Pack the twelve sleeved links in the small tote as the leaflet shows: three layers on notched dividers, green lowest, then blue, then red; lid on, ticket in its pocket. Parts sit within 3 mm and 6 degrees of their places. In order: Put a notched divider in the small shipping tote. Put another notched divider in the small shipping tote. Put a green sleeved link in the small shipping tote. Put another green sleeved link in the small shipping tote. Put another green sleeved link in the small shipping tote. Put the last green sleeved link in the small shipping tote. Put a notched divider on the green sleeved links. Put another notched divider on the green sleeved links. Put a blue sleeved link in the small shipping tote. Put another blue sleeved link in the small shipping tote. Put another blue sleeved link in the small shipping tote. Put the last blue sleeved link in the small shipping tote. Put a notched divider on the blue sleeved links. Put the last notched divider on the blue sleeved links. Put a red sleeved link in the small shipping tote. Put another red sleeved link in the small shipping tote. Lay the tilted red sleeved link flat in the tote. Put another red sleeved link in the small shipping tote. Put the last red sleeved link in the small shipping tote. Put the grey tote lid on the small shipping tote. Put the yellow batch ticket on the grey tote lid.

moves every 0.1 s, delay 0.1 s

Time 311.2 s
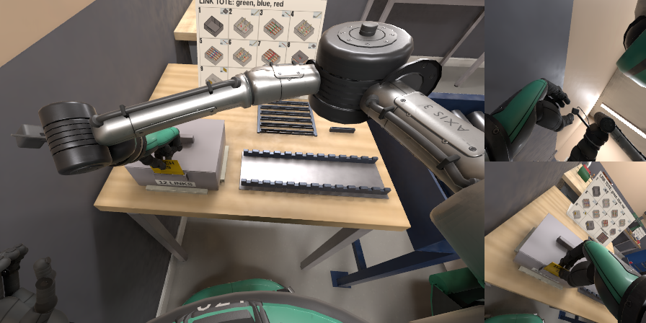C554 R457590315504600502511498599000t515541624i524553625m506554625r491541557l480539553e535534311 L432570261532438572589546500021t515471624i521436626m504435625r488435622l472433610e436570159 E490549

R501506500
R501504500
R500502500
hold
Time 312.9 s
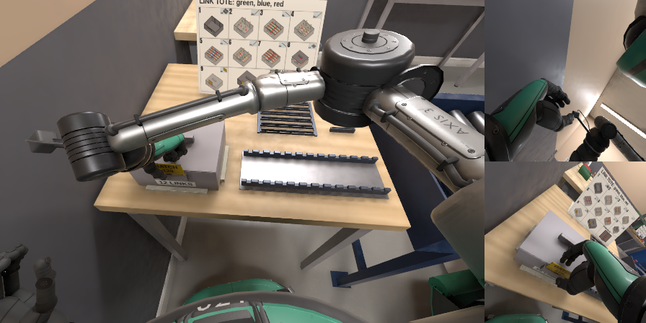C554 R458593315503600501511499599038t515521625i524573626m507574625r490540561l479539557e536535311 L432570261532438572589546500021t515471624i521436626m504435625r488435622l472433610e436570159 E490549

Rt500482500i500517500m500516500r500500502l501500502
Rr500500502
hold
hold
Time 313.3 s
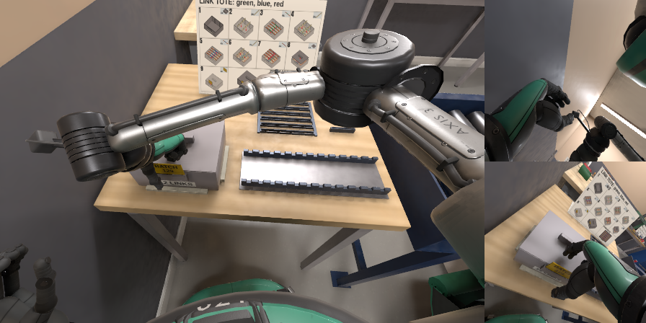C554 R458593315503600501511499599080t515499625i524594626m507594626r490540565l479539559e536535311 L432570261532438572589546500021t515471624i521436626m504435625r488435622l472433610e436570159 E490549

hold
R500499500
hold
R500498500
R500496500e501495501
R501492500e501493501
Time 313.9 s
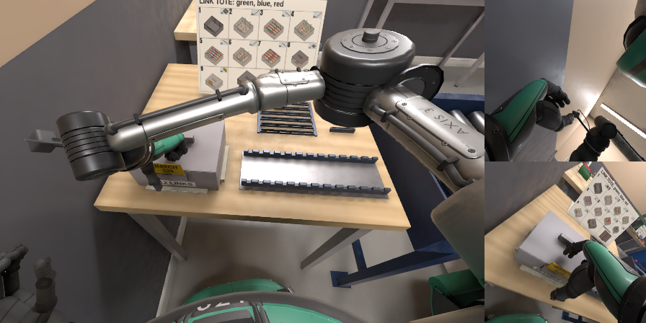C554 R458592315503600501511499599083t515497625i524596626m507596625r490540566l479538560e536535311 L432570261532438572589546500021t515471624i521436626m504435625r488435622l472433610e436570159 E490549

R503484501500499500500e505490502
R507474502500497501500
R517467506500494501500
R529464511499490501500
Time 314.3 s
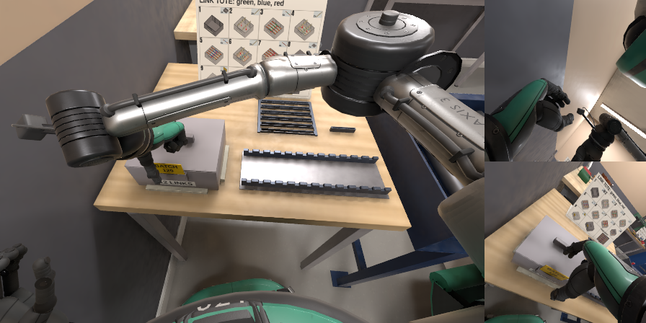C554 R459586314502600501510498600083t515497625i524596626m507596625r490540566l479538560e537533310 L430572260533438571589546499021t515471624i521436626m504435625r488435622l472433610e433571158 E490549

R539465516499486500500
R544468518499484500500e564483499
R546471519499483501500e569487493
R547472519499483501500e570490486
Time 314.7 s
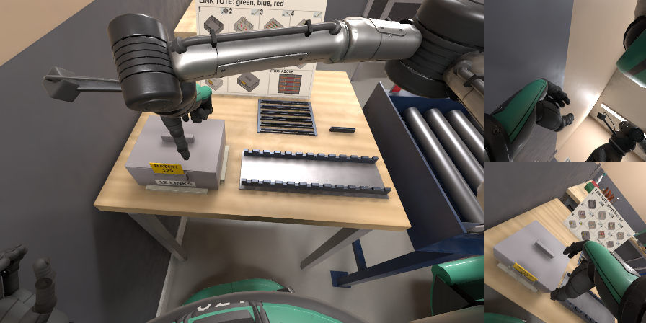C554 R477569323501600501486499599083t515498625i524596626m507596625r490540566l479538560e565523313 L432570261532438572589546500021t515471624i521436626m504435625r488435622l472433610e436569159 E490549

R547475518499483501500
R544477518499484501500
R540484516499485500500
R533489514500488500500
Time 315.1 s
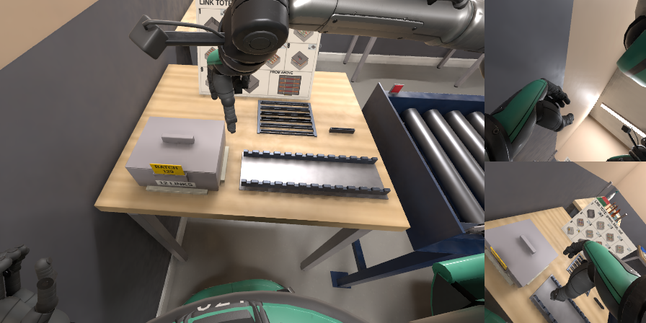C554 R495561331499600500464500593083t515498625i524596626m507596625r490540566l479539560e589524305 L432571261532438572589546500021t515471624i521436626m504435625r488435622l472433610e436570160 E490549

R523496510500491500500
R513502506499495500500
R506504503
R502502501500499500500
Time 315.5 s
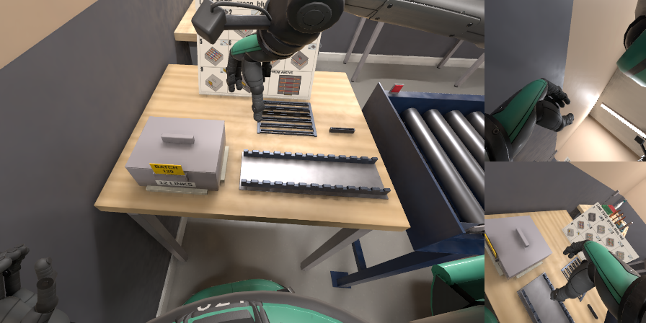C554 R501561334499600499456500590083t515498625i524596626m507596625r490540566l479539560e597525301 L432571261532438572589546500021t515471624i521436626m504435625r488435622l472433610e436570160 E490549

hold
R500500500
hold
hold
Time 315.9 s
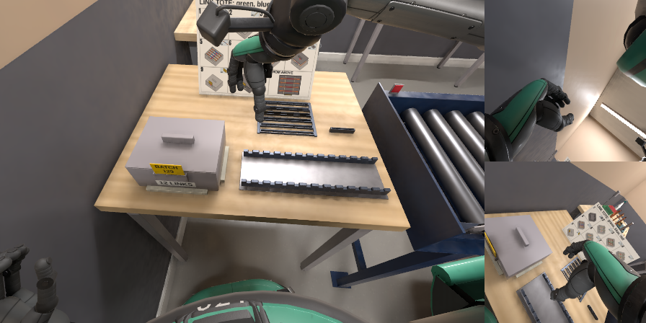C554 R502561334499600499455500589083t515498625i524596626m507596625r490540566l479538560e597525300 L432571261532438572589546500021t515471624i521436626m504435625r488435622l472433610e436570160 E490549

hold
hold
hold
hold
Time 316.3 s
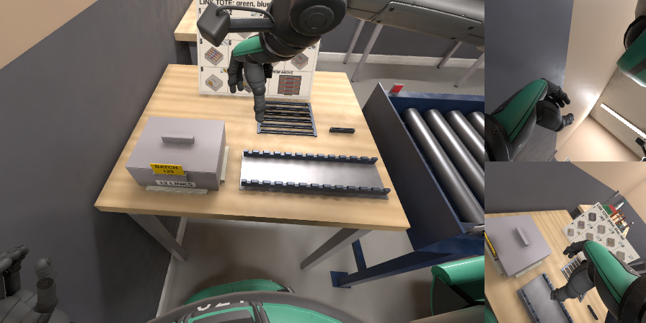C554 R502561334499600499455500589083t515498625i524596626m507596625r490540566l479538560e597525300 L432571261532438572589546500021t515471624i521436626m504435625r488435622l472433610e436570160 E490549

hold
hold
hold
hold
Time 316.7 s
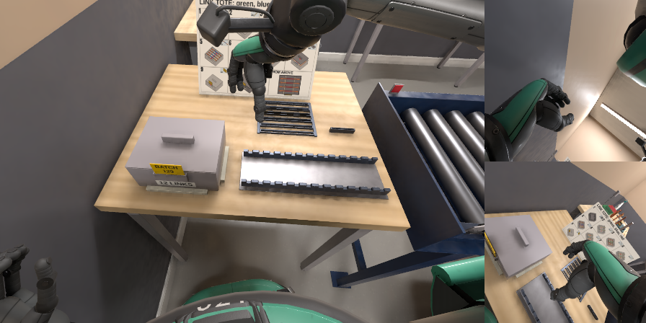C554 R502561334499600499455500589083t515498625i524596626m507596625r490540566l479538560e597525300 L432571261532438572589546500021t515471624i521436626m504435625r488435622l472433610e436570160 E490549

done
